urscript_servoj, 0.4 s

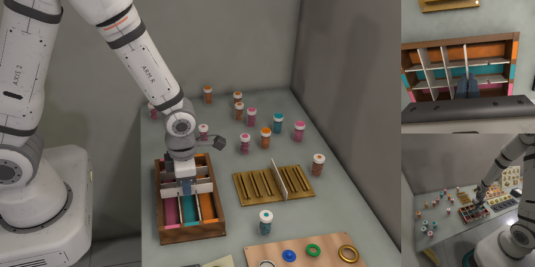R joints 2 22 136 0 22 3, 416 -11 52, 0 0 -100, -8 -100 0, 2. Torso joints 464. Base. Camera 347 -622 704, 14 78 -61, 97 -22 -5
servoj([0.0314, 0.3774, 2.3819, 0.0003, 0.3798, 0.0530])
rq_move(250)
set_torso([0.464])
set_base([0.000, 0.000, 0.0000])

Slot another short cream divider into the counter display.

servoj([0.0299, 0.3998, 2.3830, -0.0013, 0.3555, 0.0557])
rq_move(255)
